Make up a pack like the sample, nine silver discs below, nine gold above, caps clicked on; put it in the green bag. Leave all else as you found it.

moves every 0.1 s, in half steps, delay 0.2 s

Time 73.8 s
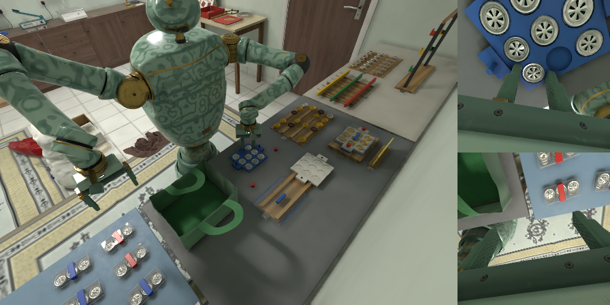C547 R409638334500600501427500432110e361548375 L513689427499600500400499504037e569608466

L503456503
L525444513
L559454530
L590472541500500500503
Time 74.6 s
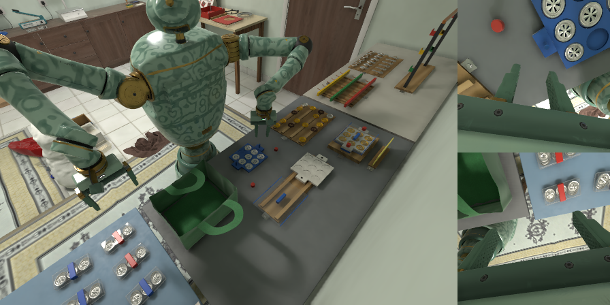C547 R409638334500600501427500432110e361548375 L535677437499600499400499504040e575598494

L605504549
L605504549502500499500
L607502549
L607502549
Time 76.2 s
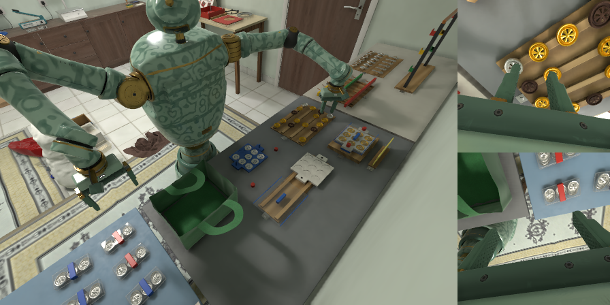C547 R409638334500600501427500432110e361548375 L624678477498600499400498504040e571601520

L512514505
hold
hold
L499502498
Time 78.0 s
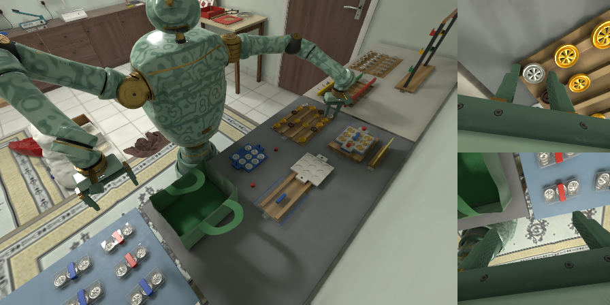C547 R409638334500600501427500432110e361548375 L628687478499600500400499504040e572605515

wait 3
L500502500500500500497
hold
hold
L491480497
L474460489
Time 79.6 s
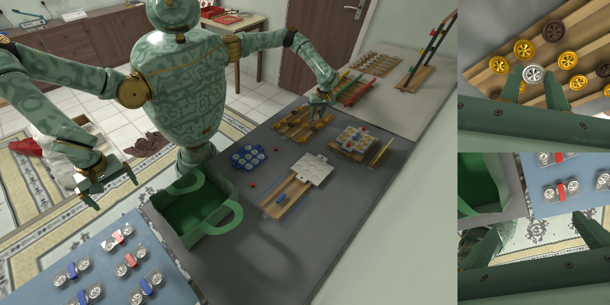C547 R409638334500600500427500432110e361548375 L599679464500600500400500504033e569600526

L399502452e509492476
L399502452e513492467
L400504453
L399502452500500500500
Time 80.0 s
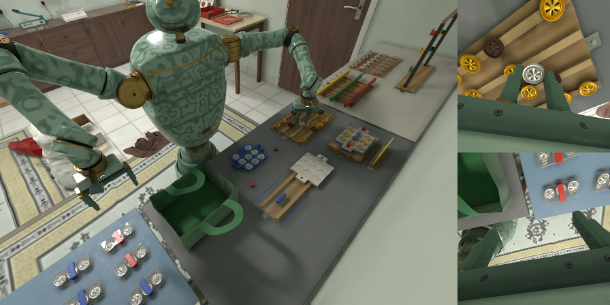C547 R409638334500600501427500432110e361548375 L578679454500600500400500504033e570598521

L400502453
L399502452
L399502452
L402502453
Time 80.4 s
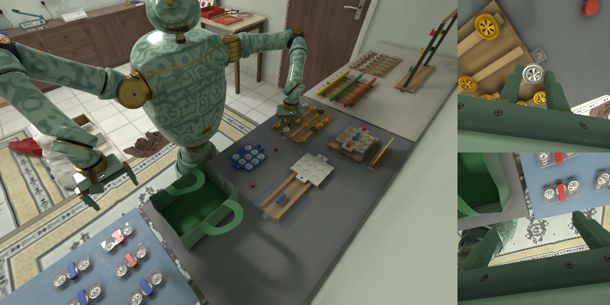C547 R409638334500600500427500432110e361548375 L556679444500600500400500504033e574599508

L402502453
L400502453
L400502453e486494387
L400502453
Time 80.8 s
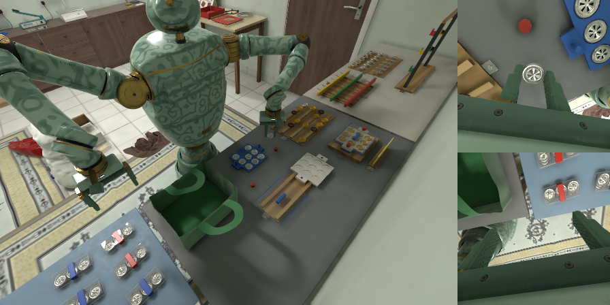C547 R409638334500600500427500432110e361548375 L535679434500600501400500504033e574599486

L404502452
L409504455
L429508466
L453510477
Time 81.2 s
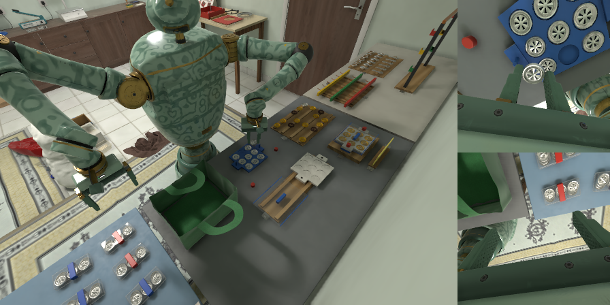C547 R409638334500600500427500432110e361548375 L514679424500600501400500504033e568599462

L477508488
hold
hold
hold
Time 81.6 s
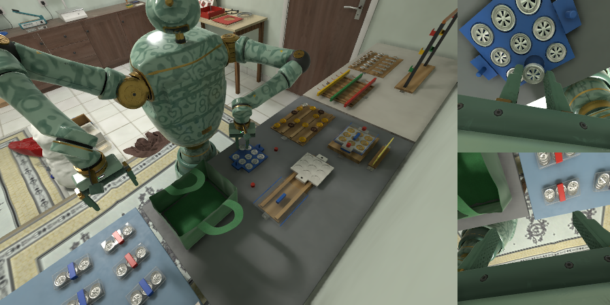C547 R409638334500600501427500432110e361548375 L505681420499600501400499504033e564600455

hold
hold
L499502503
hold
hold
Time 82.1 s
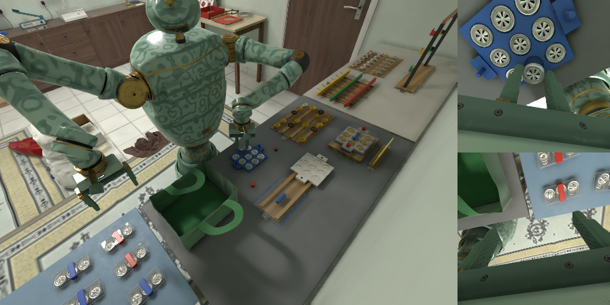C547 R409638334500600501427500432110e361548375 L505681420499600500400499504033e564600455

L501502502
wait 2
L500522500
L500538500
L500540500
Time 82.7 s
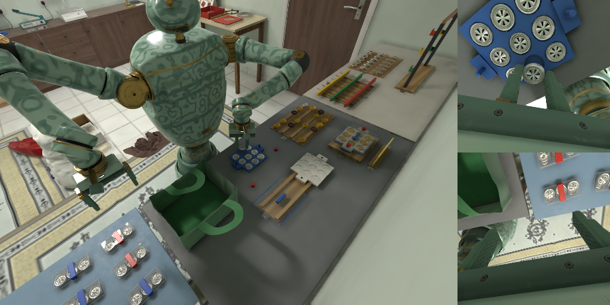C547 R408638334500600501427500432110e361548375 L506682420499600500400499504033e564601456

L500528500
L498516501
L500510500
hold
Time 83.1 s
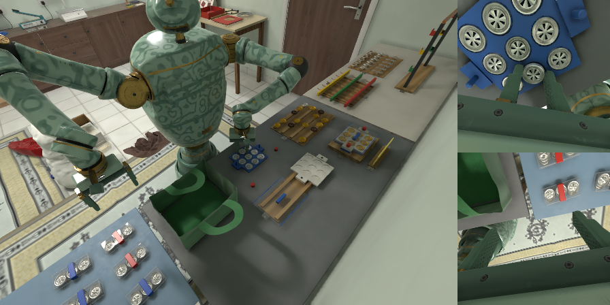C547 R409638334500600501427500432110e361548375 L505688420499600500400499504033e563606455

hold
hold
L498502501500500500505
hold
hold
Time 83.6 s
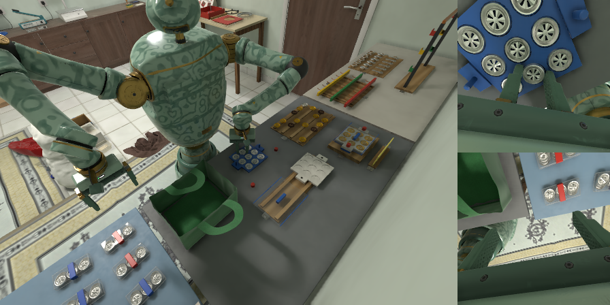C547 R409638334500600501427500432110e361548375 L505689420499600500400499504037e563606455

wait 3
L508476500
L520452498
L553452490500508500500
L587470484500518500521
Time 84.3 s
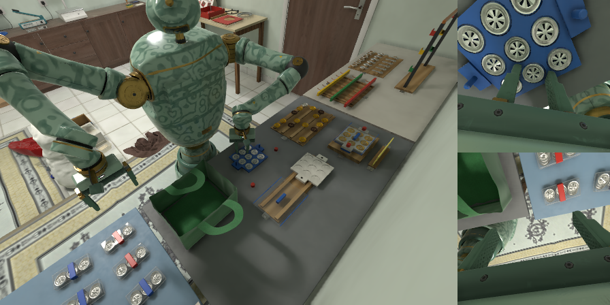C547 R409638334500600501427500432110e361548375 L507685419499600500400499504038e565602457

L607488480500526500500
L611498478500530500500
L611502478500534500500
L611500478499538498500
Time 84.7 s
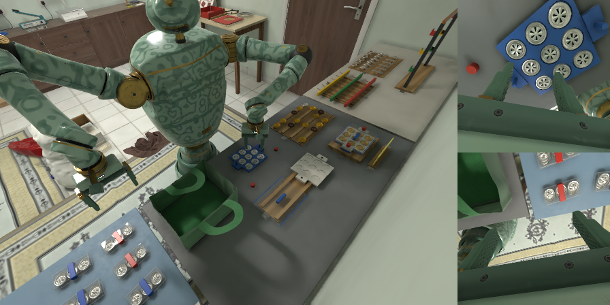C547 R409638334500600501427500432110e361548375 L525679416499600500402499518059e570599469

L609500481499540498500
L607502480499540498500
L609502479500540500500
L611500478499538498500
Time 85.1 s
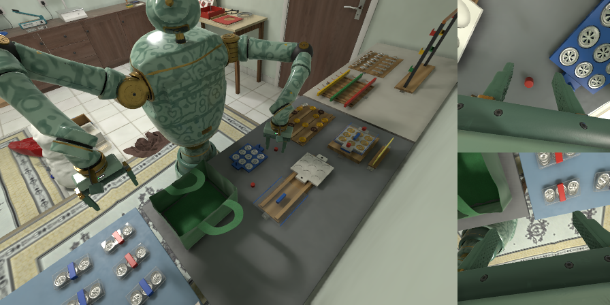C547 R409638334500600501427500432110e361548375 L548679411499600500410499543059e573601477

L613502480499536498500
L612502478499532498500
L608502477499526498500
L602500479499518498500
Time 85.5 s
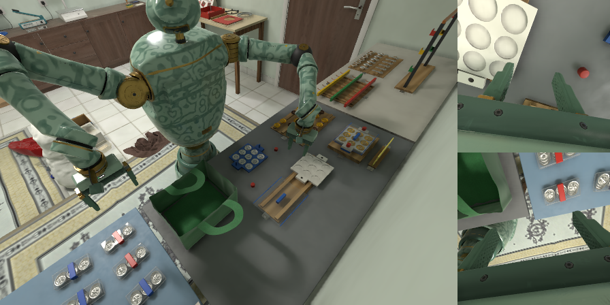C547 R409638334500600500427500432110e361548375 L572679407498600500425498566059e572604476

L581500483499510498500
L557500487
L529502493
hold
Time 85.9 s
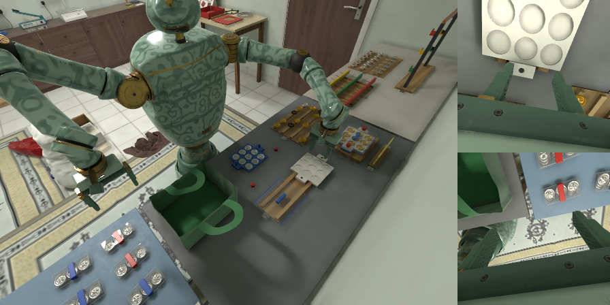C547 R409638334500600500427500432110e361548375 L591679403498600500432498574059e570607470

L499502498
hold
L497504499
L497520499
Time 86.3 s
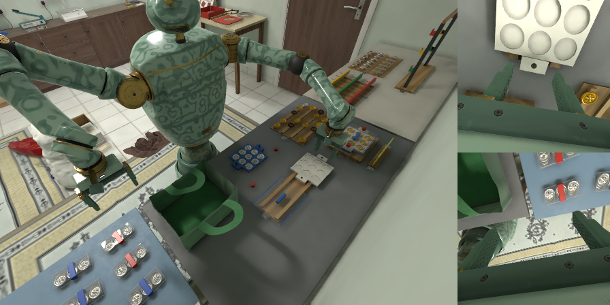C547 R409638334500600500427500432110e361548375 L593679402499600500432499574059e570607469

L498538501497500499500
L500540500
L500532500
L500518500
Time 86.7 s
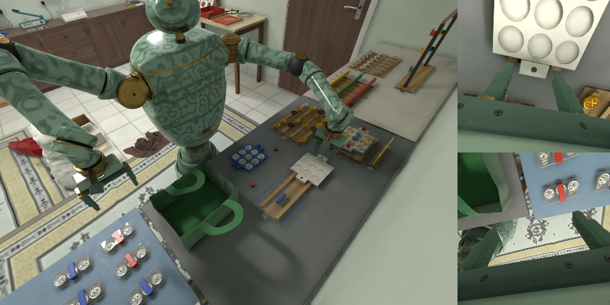C547 R409638334500600501427500432110e361548375 L593683402499600500432500574059e569609469

hold
L500504500
L498502501500500500472
L498502501
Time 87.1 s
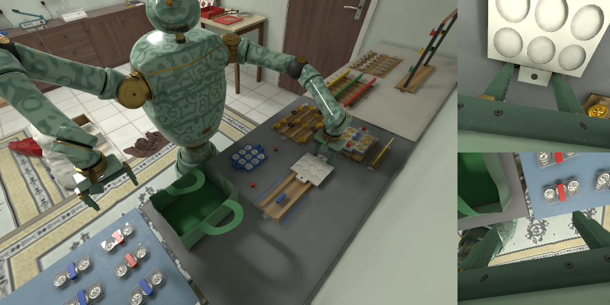C547 R409638334500600501427500432110e361548375 L593687402500600499432500574059e569612468

hold
hold
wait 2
L493480504
L481460508
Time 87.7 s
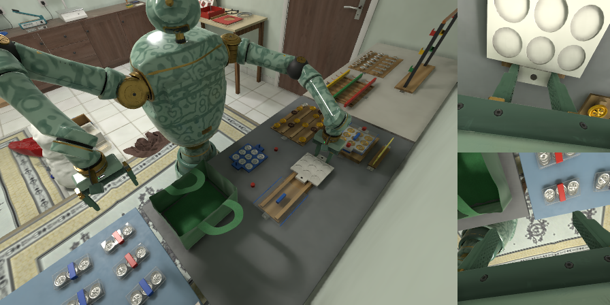C547 R409638334500600501427500432110e361548375 L593687402500600499432500574044e569612468

L451460517
L421474529e518468545
L406490533
L400498535
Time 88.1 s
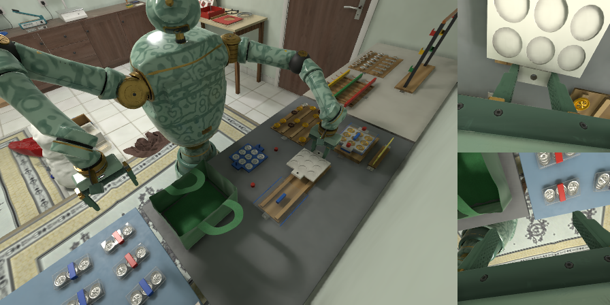C547 R409638334500600501427500432110e361548375 L584680405501600499432501574044e572606476

L398502536
L398502536
L398502536
L398502536
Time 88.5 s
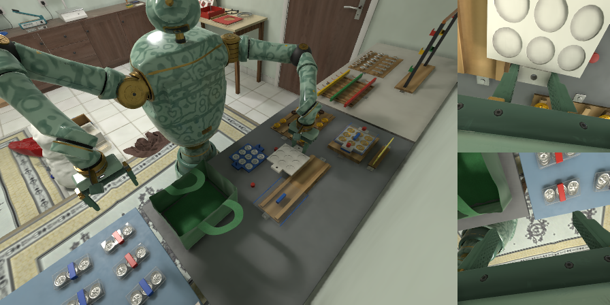C547 R409638334500600501427500432110e361548375 L563679413500600499432501574044e573604483

L400502535
L400502535
L401502533
L409504530
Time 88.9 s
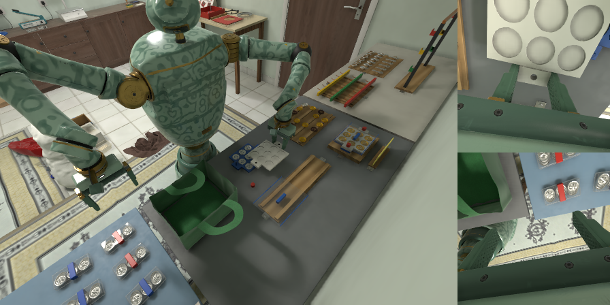C547 R409638334500600501427500432110e361548375 L545679419500600499432501574044e574604484

L432508523e497494478
L455510516e497498482
L479508506501500502500
L492504502501500502500
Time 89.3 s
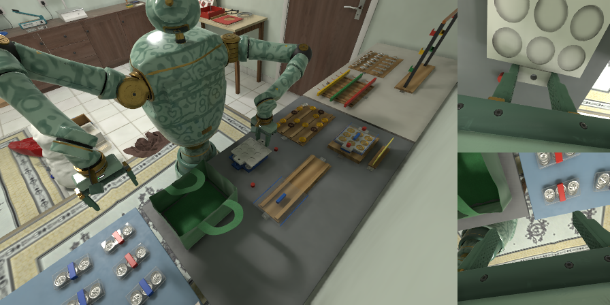C547 R408638334500600501427500432110e361548375 L529680425500600500432500574044e573603479

hold
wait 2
L498504501
L496506501498498501500
L496510501
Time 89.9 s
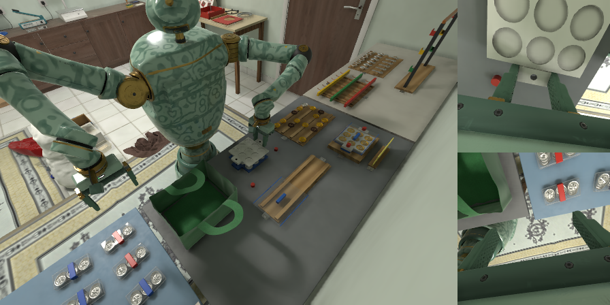C547 R409638334500600501427500432110e361548375 L527681425499600500432499574044e573604478

L498512501
L500512500
L500512500
L501512502
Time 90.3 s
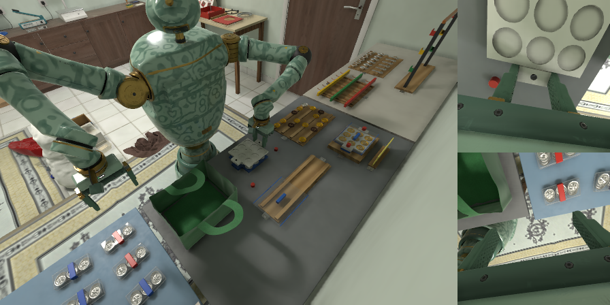C547 R409638334500600501427500432110e361548375 L526682425499600499432500573044e573605478

L501514502
L500514500
L500512500
L500512500
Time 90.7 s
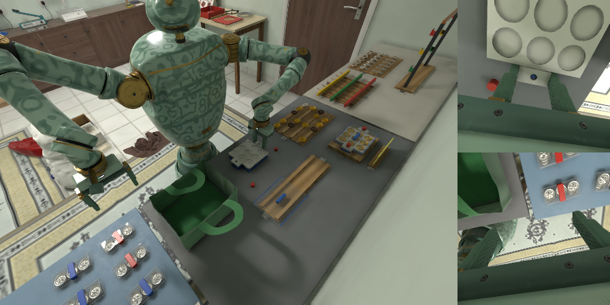C547 R409638334500600501427500432110e361548375 L526685426499600499432500573044e572607478

L500512500
L498512501
L498508501
L500504500
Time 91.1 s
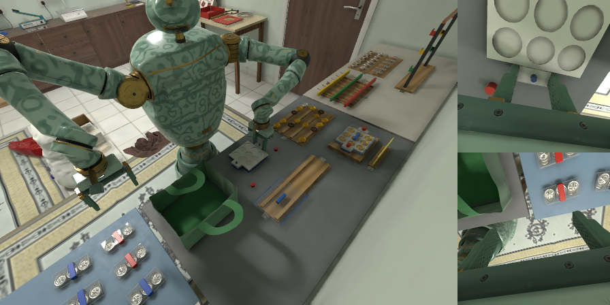C547 R409638334500600501427500432110e361548375 L527687425499600499432500573044e572609478

L500502500
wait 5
L500502500500500500514
hold
hold
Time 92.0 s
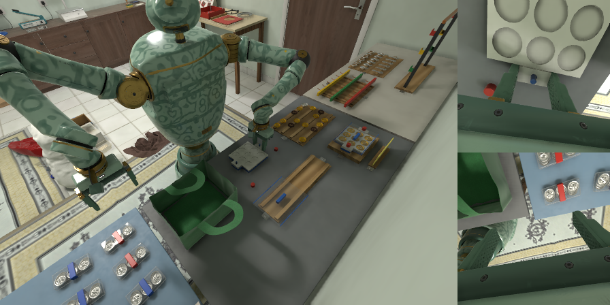C547 R409638334500600501427500432110e361548375 L526688425499600499432500573044e572609478

hold
L501492504
L504470507
L512458519500492500500
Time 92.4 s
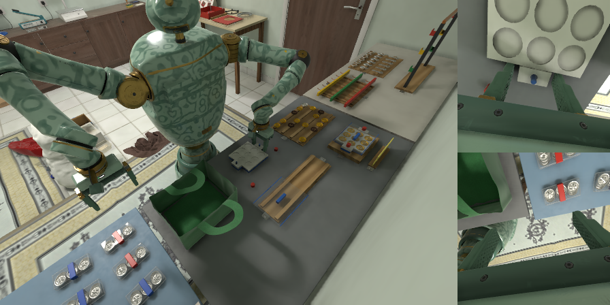C547 R409638334500600501427500432110e361548375 L527687426499600499432500573058e572608478

L527464540500478500500
L538480555501468502483
L541492558503464501500
L537500553502464499500
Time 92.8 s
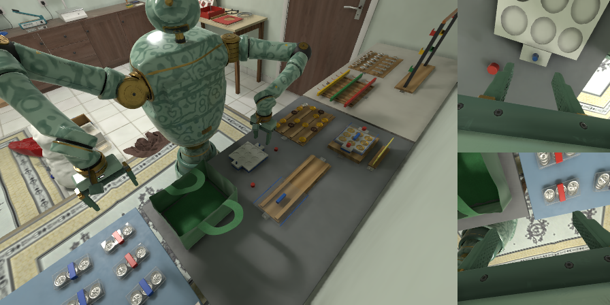C547 R408638334500600501427500432110e361548375 L532680433499600499422500563053e574603489

L536502548502464499500
L535502546500464500500
L534502548500464500500
L534504550500464500500
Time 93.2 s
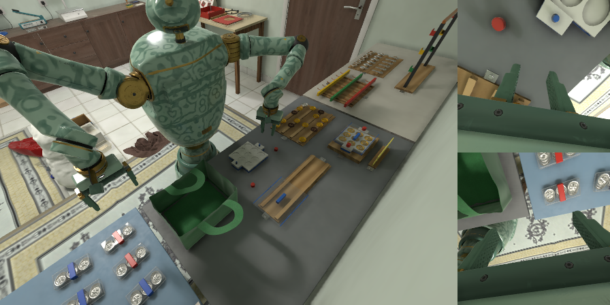C547 R408638334500600501427500432110e361548375 L540679443499600500409499540041e574602504

L537504551502464499500
L540502555502464499500
L544502560502468499500
L541506558500476500500
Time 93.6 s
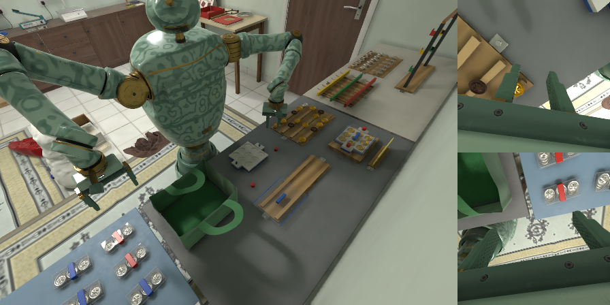C547 R409638334500600501427500432110e361548375 L548679454499600500401499515041e571601520

L533512544500486500500
L521512527
hold
hold
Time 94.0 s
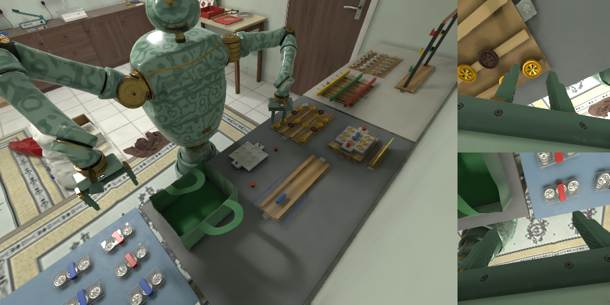C547 R409638334500600501427500432110e361548375 L555681464499600500400499503041e566601532

hold
hold
L496516501
L492530502
L494530502
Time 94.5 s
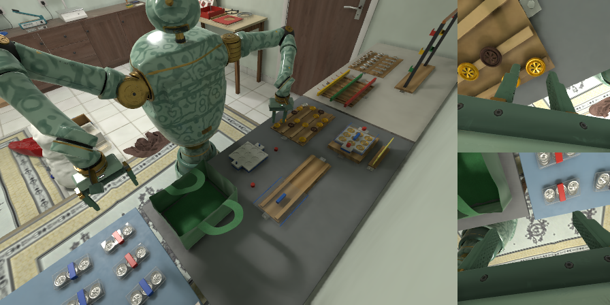C547 R409638334500600501427500432110e361548375 L555681464499600500400499503041e566602531

L498522501
L500514500
L500508500
hold
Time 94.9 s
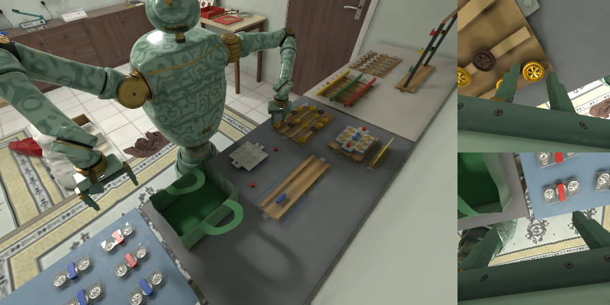C547 R409638334500600501427500432110e361548375 L554686464499600500400499503041e566603530

hold
L498502501500500500489
hold
hold
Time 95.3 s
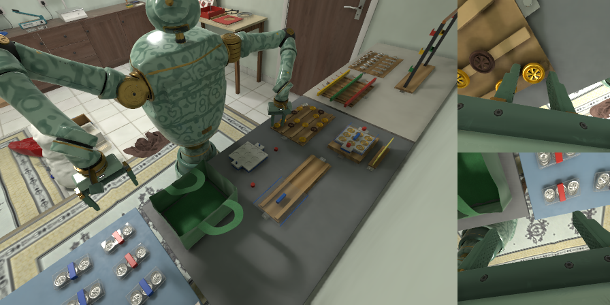C547 R409638334500600501427500432110e361548375 L554687464499600500400499503038e566603530

hold
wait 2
L494480494
L484460482500502500500
L463462455500506500500
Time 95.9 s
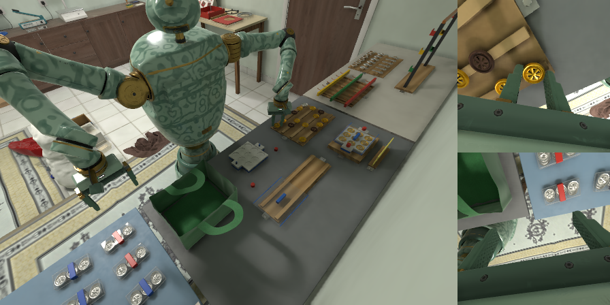C547 R409638334500600501427500432110e361548375 L554685463499600500400499503033e566603530

L443480430500512500500e536494407
L430492417500518500500e539492375
L428498416500522500500e531494369
L428502416500524500500e518502367
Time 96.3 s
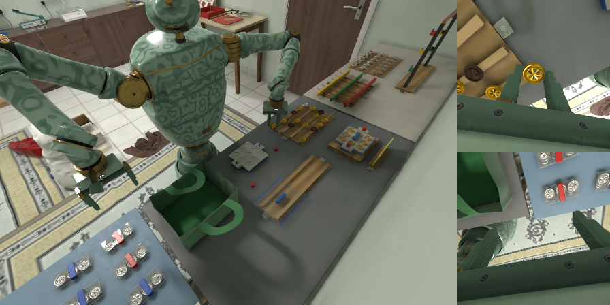C547 R409638334500600500427500432110e361548375 L545680453499600500400499509033e570602520

L430502415500524500500
L430502415498526501500
L428502416498526501500
L427502414498524501500
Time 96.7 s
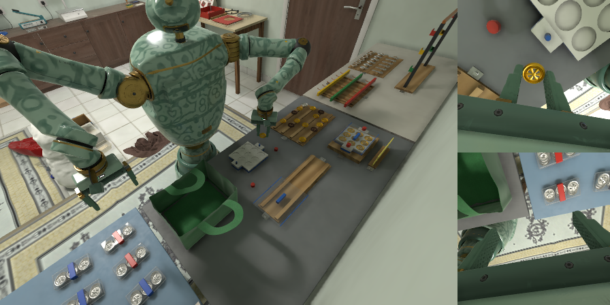C547 R409638334500600500427500432110e361547375 L528679433500600501404500529033e574602485

L430502415498522501500
L432502416498516501500
L436504421501512502500
L450508438
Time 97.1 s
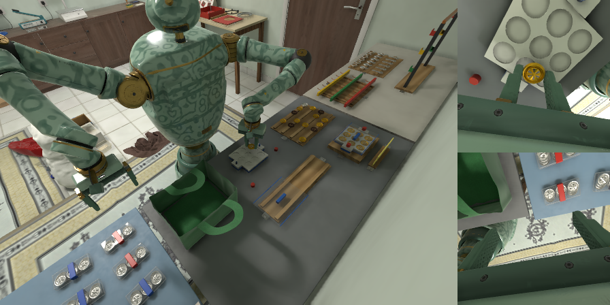C547 R409638334500600500427500432110e361547375 L513679415500600500410500543033e566603460

L467510460498502501500
L484510482
hold
hold
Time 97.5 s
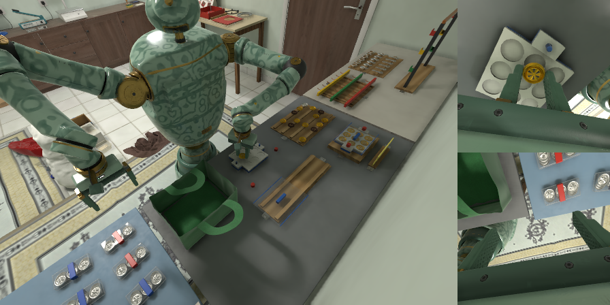C547 R408638334500600500427500432110e361547375 L505681406500600501411499546033e559605449

hold
L500514500
L499526498
L499526498
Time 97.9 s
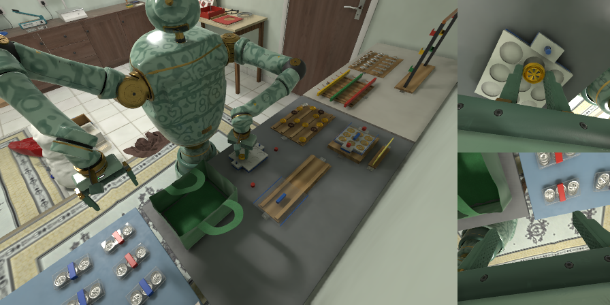C547 R408638334500600501427500432110e361547375 L505682406499600500411499545033e559606449

L500518500
L500510500
L501508502
hold
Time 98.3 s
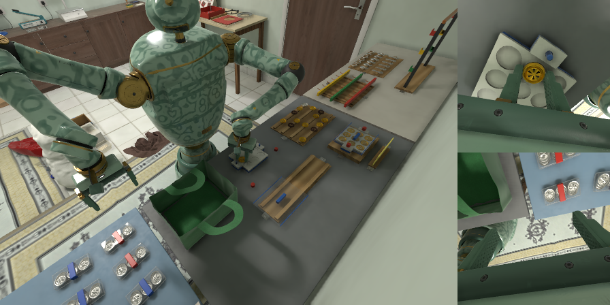C547 R409638334500600501427500432110e361547375 L505686405499600500411499546033e559608449

hold
hold
L500502500500500500505
hold
hold
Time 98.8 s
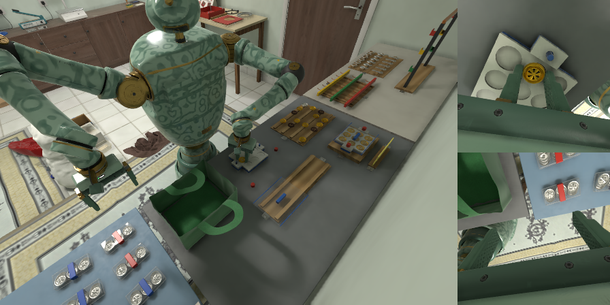C547 R409638334500600501427500432110e361547375 L505686405499600500411499546037e559609449

hold
L506490505
L519470509
L546462519500498500500
L579476532500492500500
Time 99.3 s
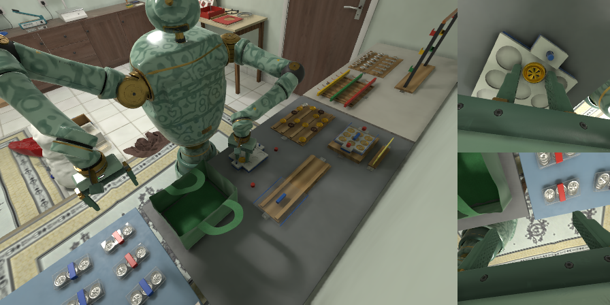C547 R408638334500600501427500432110e361547375 L505684406499600500411499546038e560606451

L600492540500484500503
L608500544500480500500
L610500544500478500500
L608500544500476500500
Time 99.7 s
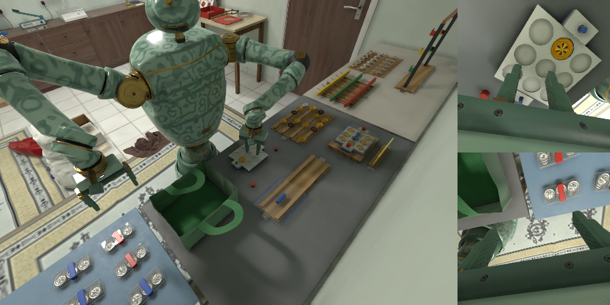C547 R409638334500600501427500432110e361548375 L523680412499600500408499538041e570603468

L608502544502476499500
L608502544502474499500
L608502544500476500500
L607502542499478498500
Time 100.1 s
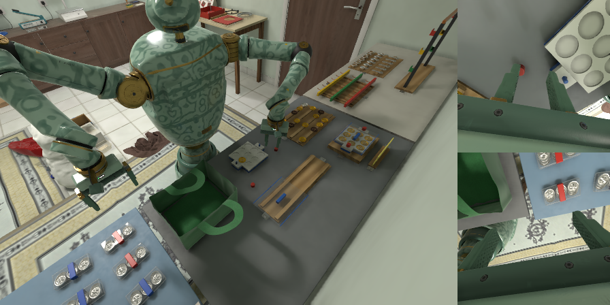C547 R409638334500600501427500432110e361548375 L546679421499600500402499522041e574602487

L607502542501480497500
L605502541502484499500
L590506535500490500500
L565510526
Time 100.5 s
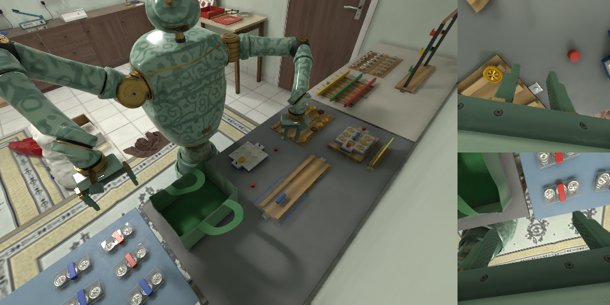C547 R409638334500600501427500432110e361548375 L569679430499600500400499506041e574601501

L536512516
L515508508
hold
hold
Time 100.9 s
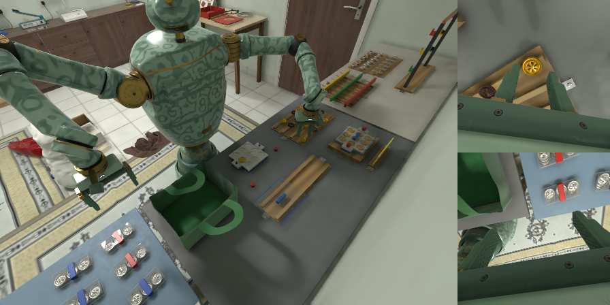C547 R409638334500600501427500432110e361547375 L580681435498600500400498504041e574602504

hold
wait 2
L497500499
hold
L499502498
